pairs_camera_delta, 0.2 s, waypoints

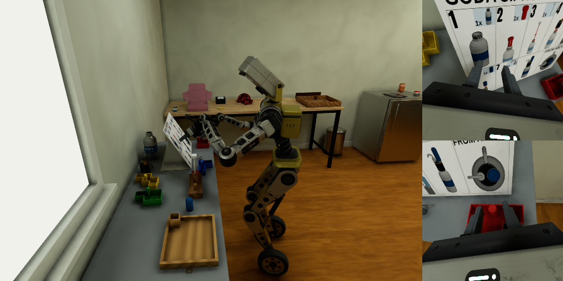R -79 -32 1852, -72 69 3, -30 -35 89, 40. L -171 -15 1498, -67 50 55, 42 -35 84, 40. Base. Camera 735, -3 -93 -37

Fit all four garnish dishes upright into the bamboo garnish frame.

R: position x=-6 y=+13 z=+2 rotation rx=+0.0 ry=+0.0 rz=+0.2 | L: position x=+0 y=-1 z=+0
